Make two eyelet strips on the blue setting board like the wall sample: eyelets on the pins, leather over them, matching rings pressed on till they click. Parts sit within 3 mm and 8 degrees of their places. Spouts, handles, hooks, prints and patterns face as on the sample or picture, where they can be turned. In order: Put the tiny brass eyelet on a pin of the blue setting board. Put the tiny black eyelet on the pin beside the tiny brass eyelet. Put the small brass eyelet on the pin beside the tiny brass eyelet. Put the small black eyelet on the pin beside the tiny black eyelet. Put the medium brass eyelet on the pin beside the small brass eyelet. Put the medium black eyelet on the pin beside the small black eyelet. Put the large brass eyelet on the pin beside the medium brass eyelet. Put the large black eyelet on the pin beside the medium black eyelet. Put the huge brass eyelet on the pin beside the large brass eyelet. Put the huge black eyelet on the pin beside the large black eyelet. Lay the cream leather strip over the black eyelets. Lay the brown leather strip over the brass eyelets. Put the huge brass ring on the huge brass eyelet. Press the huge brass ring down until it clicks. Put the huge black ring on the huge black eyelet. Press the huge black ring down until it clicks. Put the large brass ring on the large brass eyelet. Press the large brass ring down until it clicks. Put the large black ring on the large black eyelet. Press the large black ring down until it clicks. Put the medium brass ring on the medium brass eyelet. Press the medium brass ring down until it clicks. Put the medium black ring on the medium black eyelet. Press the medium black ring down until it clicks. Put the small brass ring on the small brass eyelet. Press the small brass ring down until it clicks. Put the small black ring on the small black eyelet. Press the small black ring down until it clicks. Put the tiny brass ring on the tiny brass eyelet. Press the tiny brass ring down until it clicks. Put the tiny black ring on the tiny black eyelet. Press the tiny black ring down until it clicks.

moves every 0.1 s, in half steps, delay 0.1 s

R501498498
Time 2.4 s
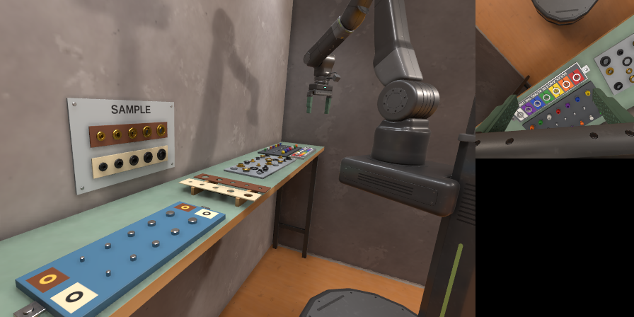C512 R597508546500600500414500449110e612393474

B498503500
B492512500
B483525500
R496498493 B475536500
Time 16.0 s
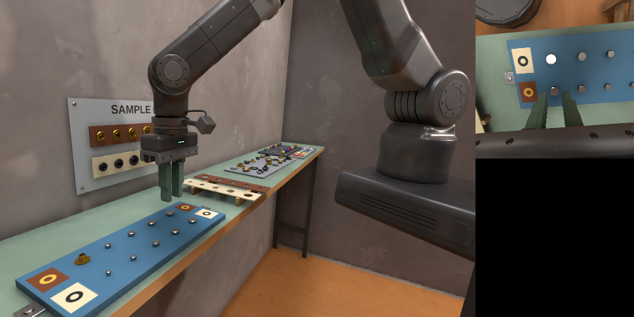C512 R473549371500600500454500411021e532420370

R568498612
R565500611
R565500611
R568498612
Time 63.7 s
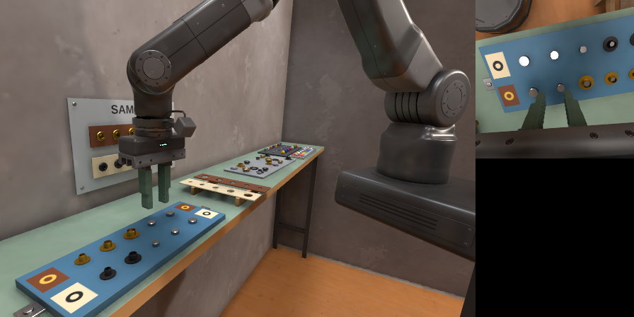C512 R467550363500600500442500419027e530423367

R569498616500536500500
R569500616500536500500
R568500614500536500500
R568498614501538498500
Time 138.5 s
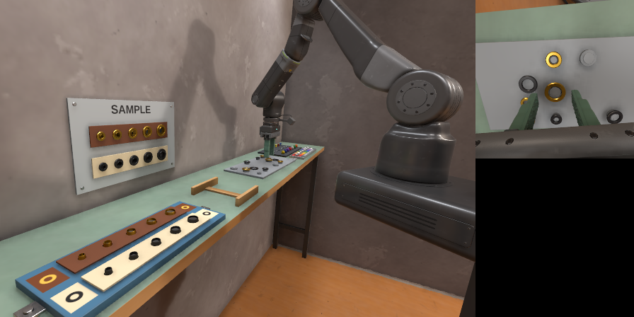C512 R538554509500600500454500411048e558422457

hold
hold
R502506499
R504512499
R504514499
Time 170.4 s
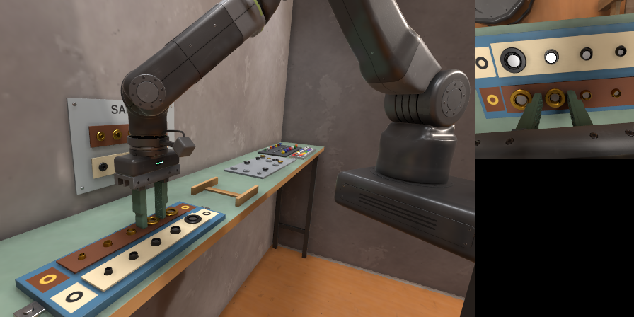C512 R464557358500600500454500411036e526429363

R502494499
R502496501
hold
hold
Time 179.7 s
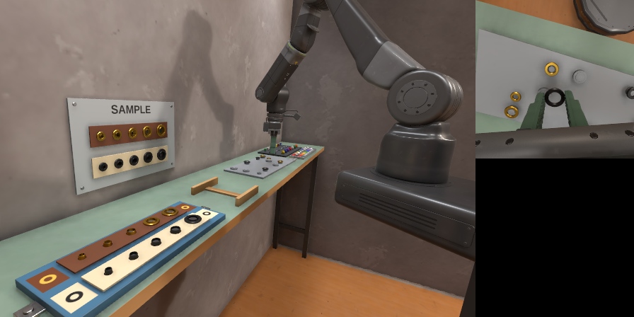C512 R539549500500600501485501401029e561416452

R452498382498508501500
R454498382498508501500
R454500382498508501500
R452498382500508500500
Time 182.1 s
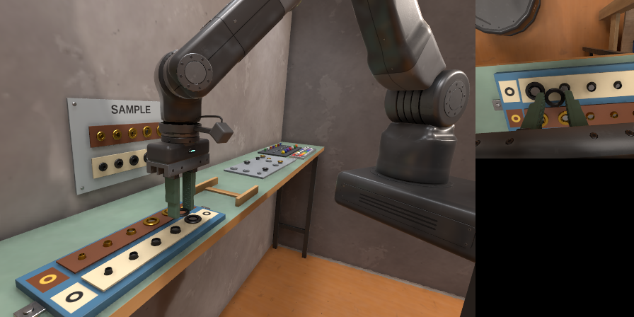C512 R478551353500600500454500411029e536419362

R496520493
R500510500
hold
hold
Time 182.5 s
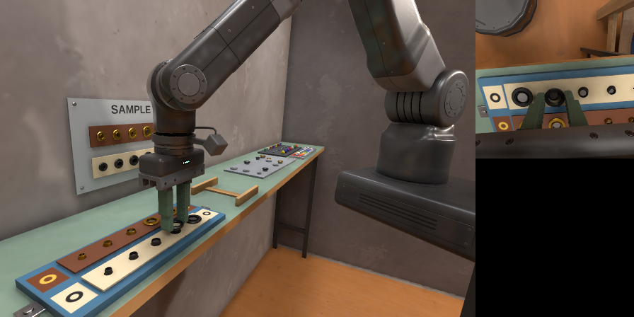C512 R477555350500600500454500411029e533423359

hold
hold
R501498504
hold
hold
R502498501
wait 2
R501504502
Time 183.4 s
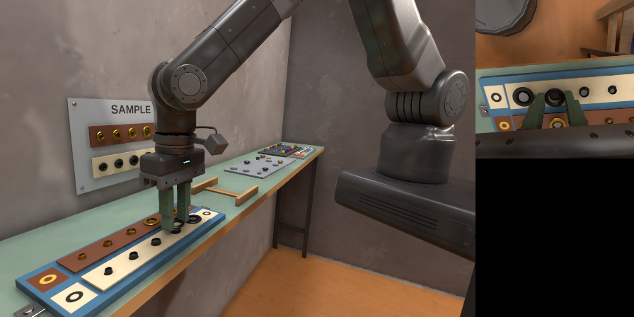C512 R477555351500600500454500411029e533423359

R501508502
R501510502
R501510502
R501508502
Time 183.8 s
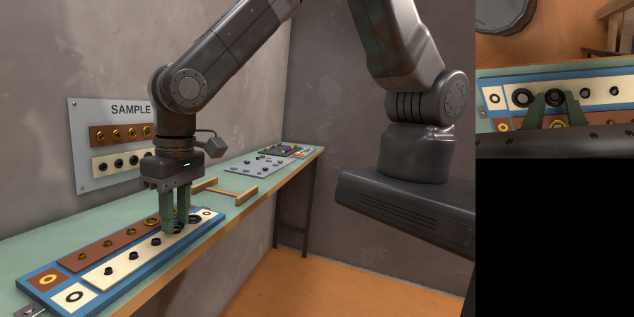C512 R477556351500600500454500411029e533424359

hold
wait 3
R502502499500500500510
R502502499500500500507
hold
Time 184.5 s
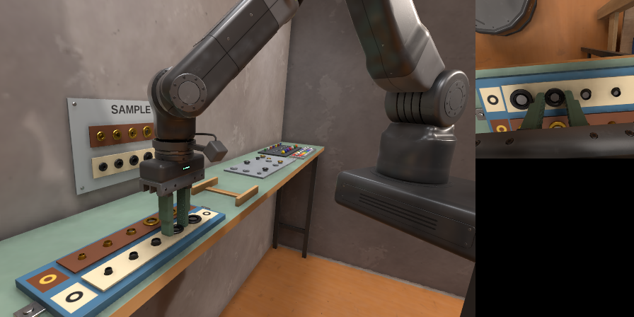C512 R477557351500600500454500411029e532424358

R501502502
R501498502
hold
R502496501
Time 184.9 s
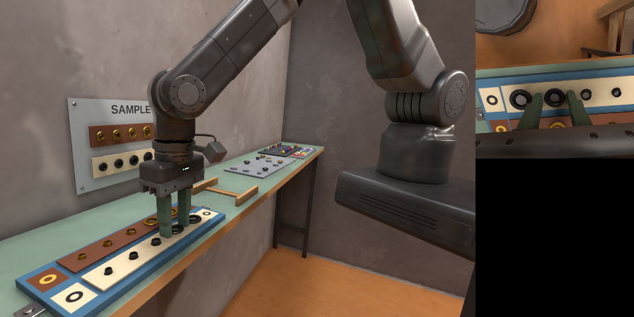C512 R477558351500600500454500411036e532425358

R502494501
R500492500
R500492500
R500494500
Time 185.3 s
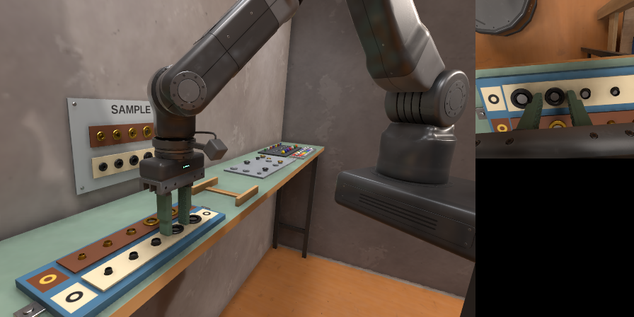C512 R477557351500600500454500411036e532424359

R502496501
hold
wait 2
R500498500500500500486
hold
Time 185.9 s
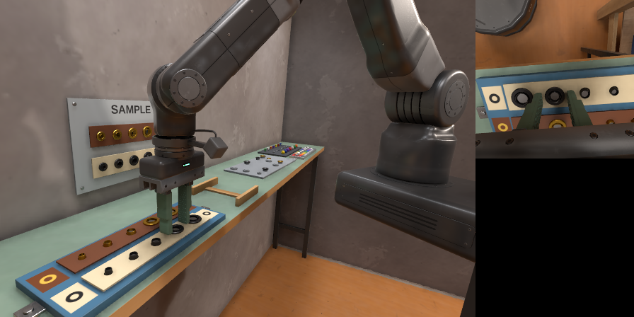C512 R477556351500600500454500411036e533423359

hold
hold
hold
hold
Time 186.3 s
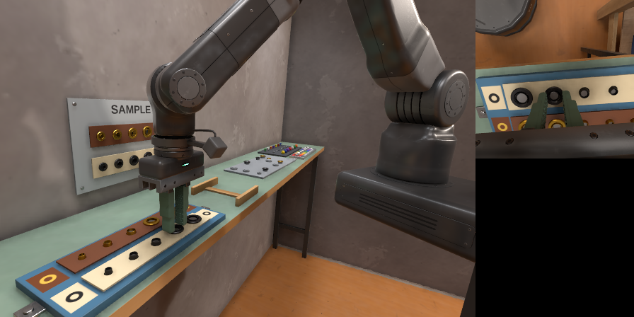C512 R477556351500600500454500411022e533424359

R502502501
R501506502
R501512502
R501516502
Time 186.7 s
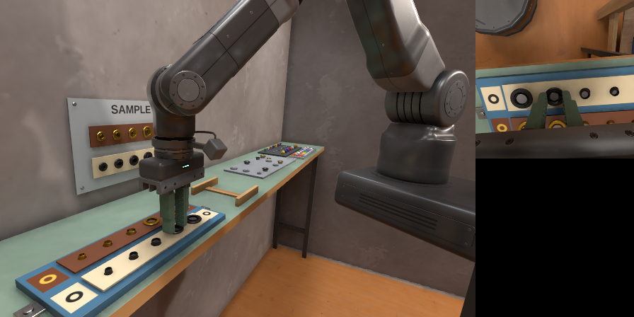C512 R477557351500600500454500411022e532424358

R502524501
R502530501
R502534501
hold
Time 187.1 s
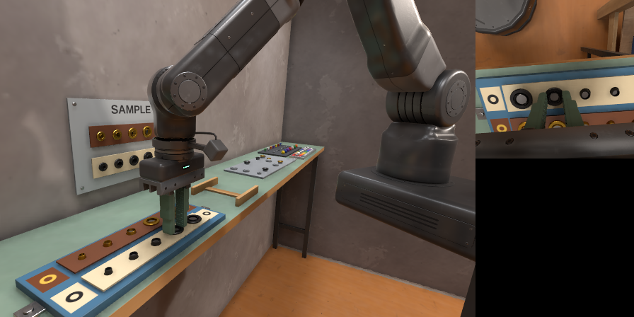C512 R477557351500600500454500411022e532424358

R501528502
R501518502
R501512502
R501504502
R501502502
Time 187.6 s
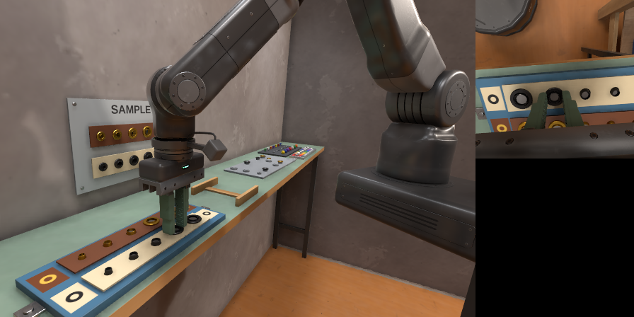C512 R477557351500600500454500411022e532424358

hold
hold
R503486503500500500514
R505472511
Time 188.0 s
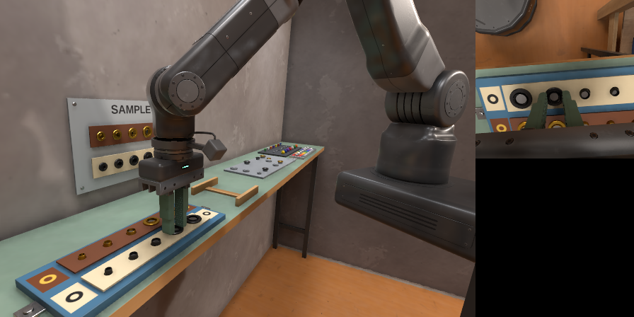C512 R477557351500600500454500411022e532424358

R515464540
R524466572
R533478599
R538492616
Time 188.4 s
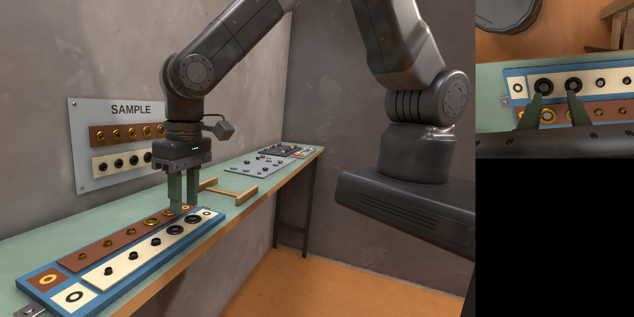C512 R480550361500600500454500411036e536418364

R542498623
R542498623
R541500622
R541500622
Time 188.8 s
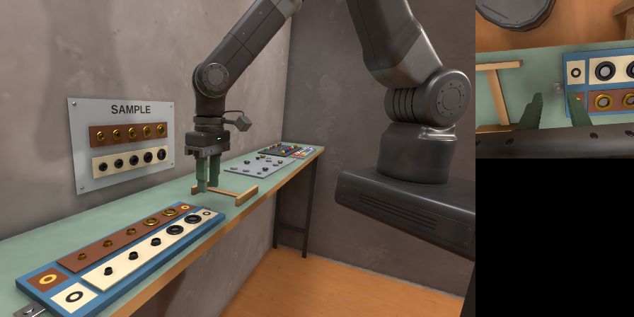C512 R489549387500600500454500411036e537413378

R542500623
R542498623
R539498622
R541500622
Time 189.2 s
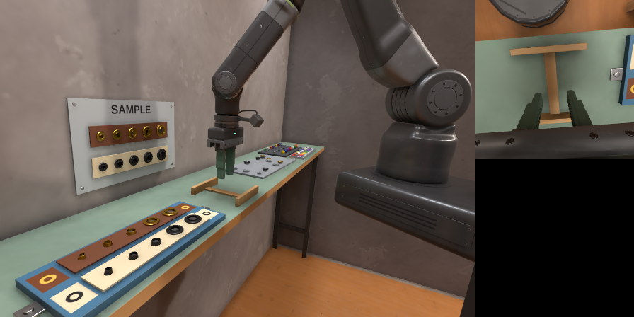C512 R497549413500600500454500411036e539410394

R541500622
R542498623
R542498623
R541500622
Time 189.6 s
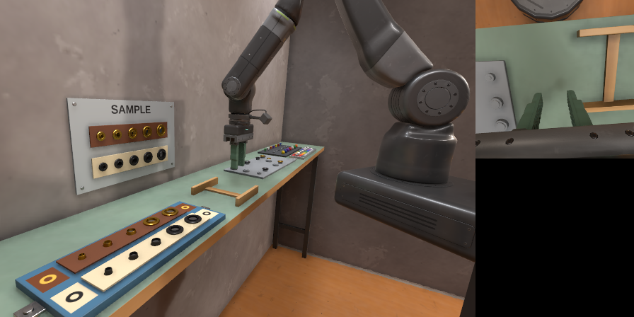C512 R506549440500600500454500411036e541410410

R539500622
R539498622
R541498622
R541498622
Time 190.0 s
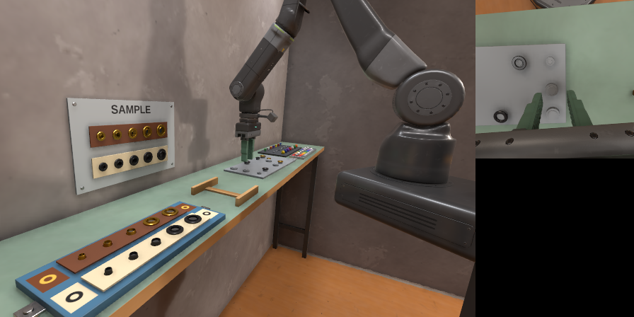C512 R514549466500600500454500411036e545412427

R541498622
R541498622
R541500622
R541498622
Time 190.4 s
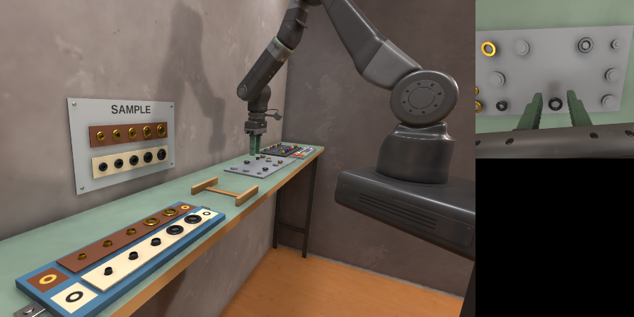C512 R522549492500600500454500411036e550416442

R540500620
R539500614
R535506598
R528514580
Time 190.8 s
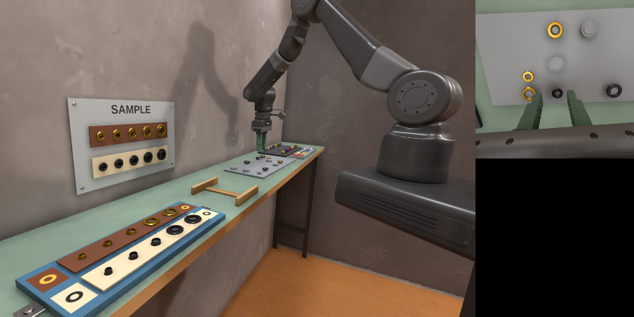C512 R531550518500600500454500411036e556423457

R517522547
R507524519
R501514504
hold
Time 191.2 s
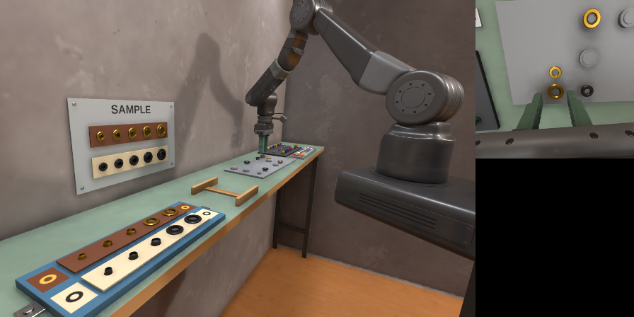C512 R534554527500600500454500411036e557430465

hold
R501498498
hold
hold
R501498496
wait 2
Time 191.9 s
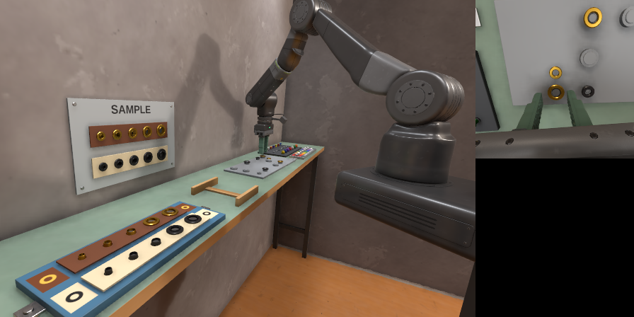C512 R534554527500600500454500411036e557430465

hold
R501506498
R501512498
R501514498
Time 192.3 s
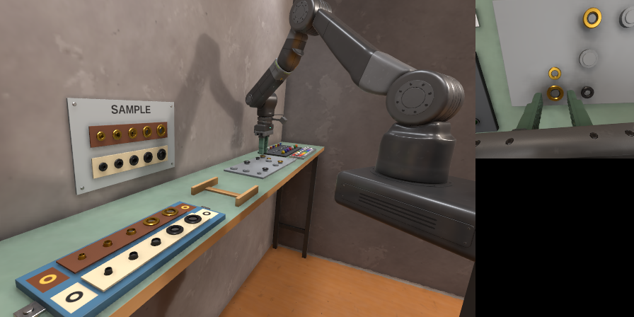C512 R534555526500600500454500411036e557431465

R501512498
R501510498
R501506498
hold
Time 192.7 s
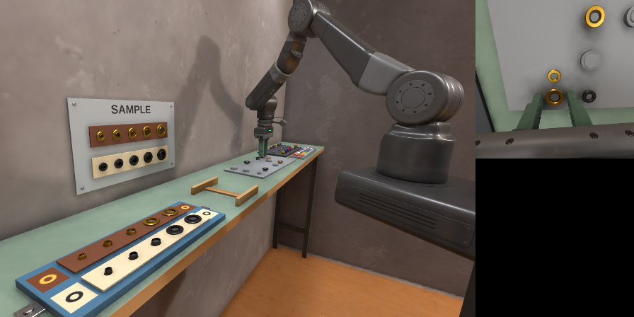C512 R534558526500600500454500411036e556432466

hold
hold
R502498499501500502464
hold
R502498499500500500500
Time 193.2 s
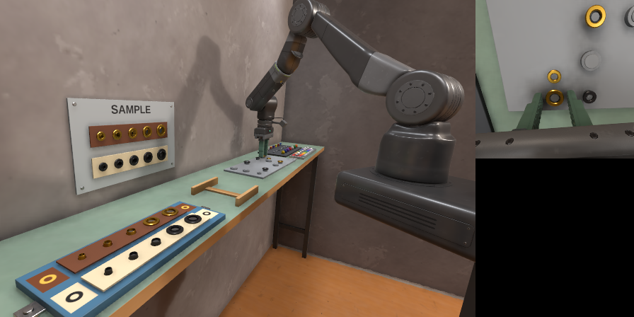C512 R534558526500600500454500411034e556432466

R499500498
R499500498
hold
R501492498
R501478498
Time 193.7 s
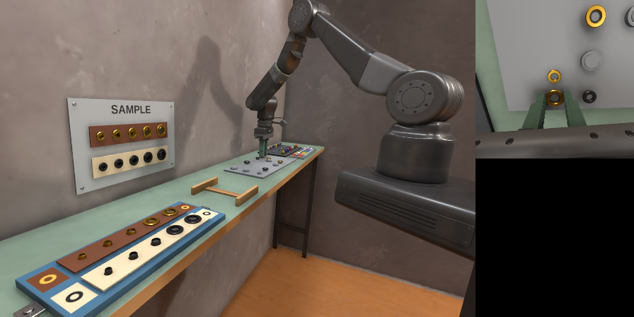C512 R534558526500600500454500411026e556432466

R493462483
R482456455
R468462421
R458478397
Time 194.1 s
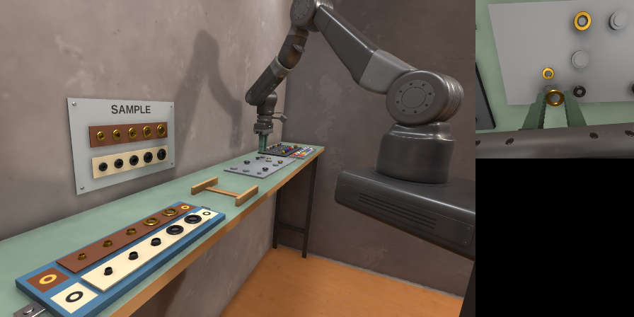C512 R532552522500600500454500411026e557427461

R453492386
R452498382
R452500382
R452500382
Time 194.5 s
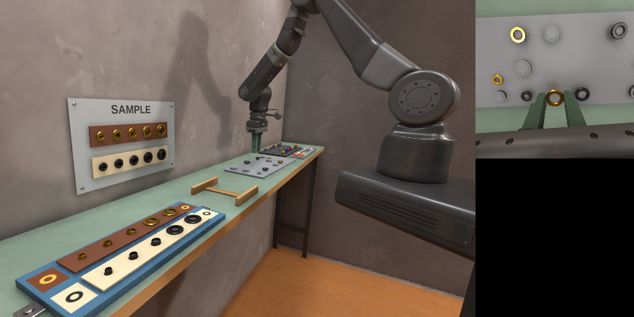C512 R522549499500600501454501411026e551419447

R454498382
R454498382
R452498384
R454500384
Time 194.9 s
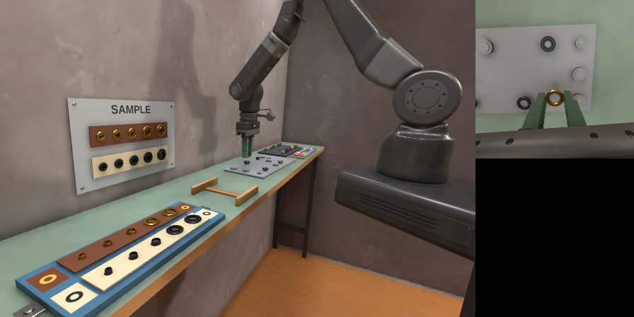C512 R512549474500600501454501411026e545414433

R454500384
R452498384
R452498384
R454498382
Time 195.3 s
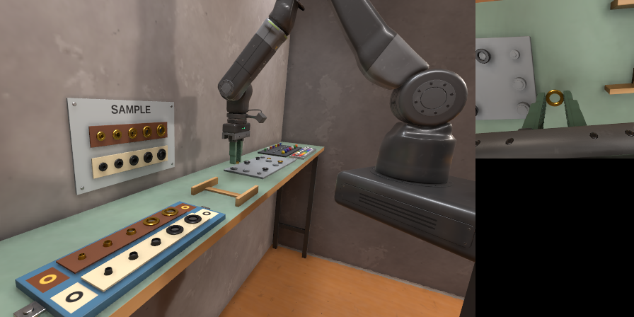C512 R501549449500600501454501411026e540413417

R454498382
R454498384
R452500384
R452500384
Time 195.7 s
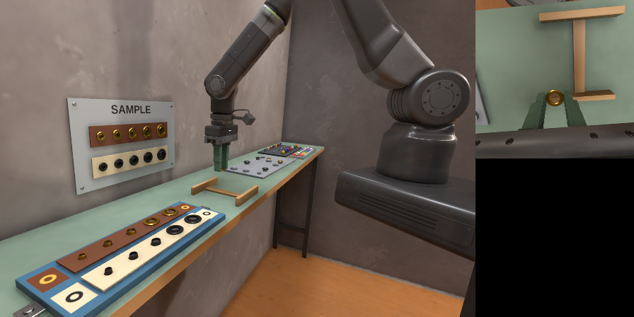C512 R491549424500600501454501411026e536413401

R452498384
R452498384
R454500384
R452498384
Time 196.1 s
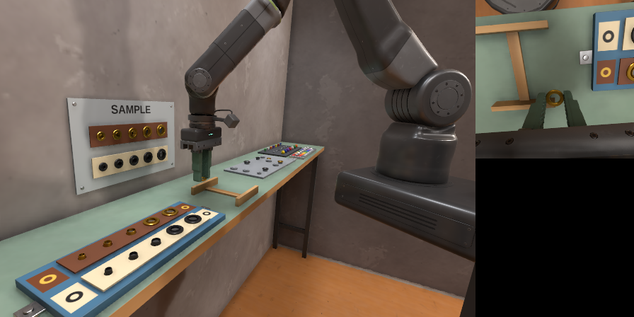C512 R480550399500600501454501411026e533416386

R452498384
R452498384
R455500386
R455500388
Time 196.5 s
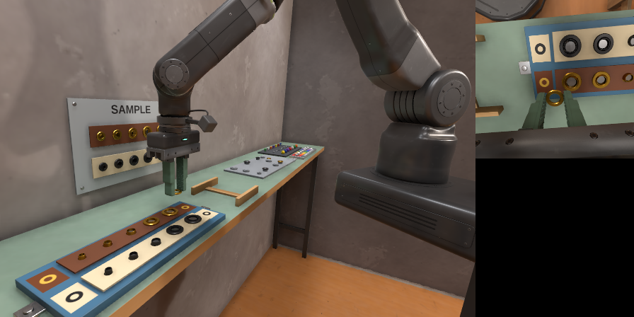C512 R470550373500600501454501411026e530421372

R458504397
R464512412
R476520440
R488524472
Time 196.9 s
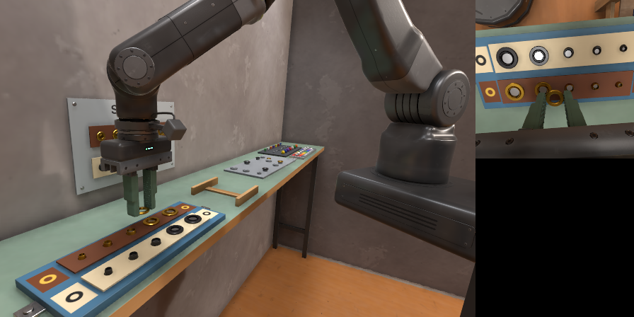C512 R461551351500600501454501411026e527428361

R496518493
R500508500
hold
R502500501
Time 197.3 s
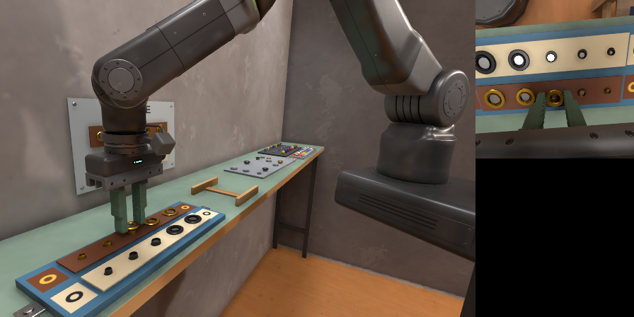C512 R459555347500600500454500411026e526432358

hold
hold
hold
R503498503
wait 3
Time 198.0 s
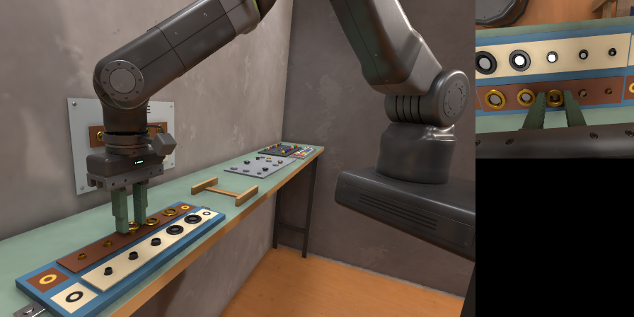C512 R459555347500600500454500411026e526432358

R501504502
R501508502
R500510500
R500508500
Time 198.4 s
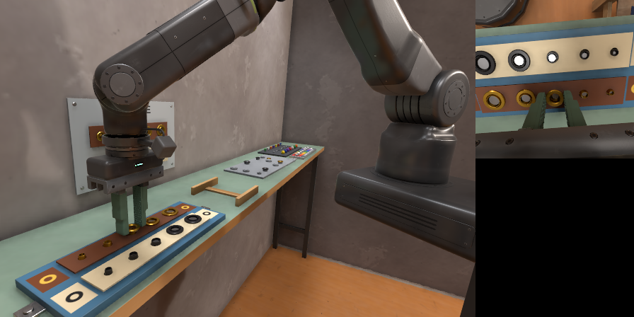C512 R459556348500600500454500411026e525433358

R500506500
R501504502
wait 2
R502502501500500500510
R502502501500500500507
hold
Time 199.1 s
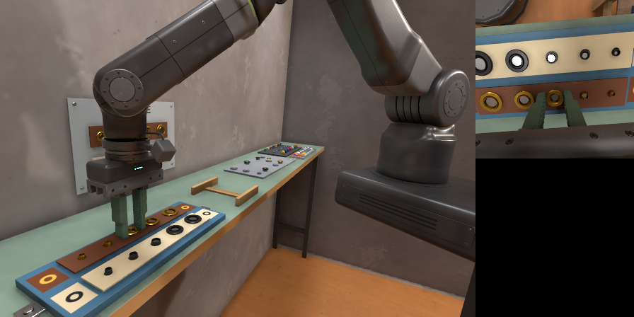C512 R459557348500600500454500411026e525434358

hold
hold
hold
R501496502
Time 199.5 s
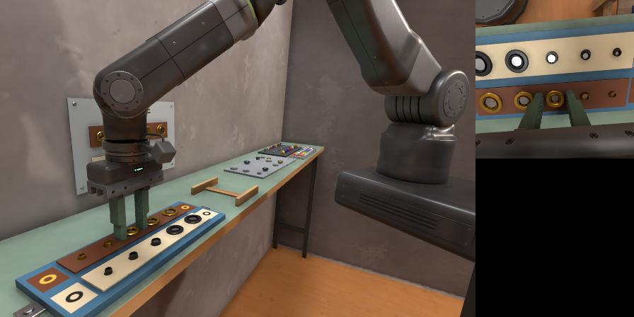C512 R459558348500600500454500411033e524434358

R501492502
R501490502
R502490501
hold
